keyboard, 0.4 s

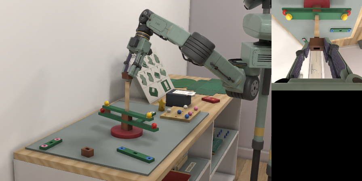R -23 307 1593, -34 86 -38, 74 0 -67, 37. Base. Camera 585, 0 24 97, 100 -2 0

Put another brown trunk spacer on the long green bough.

> f9 x9
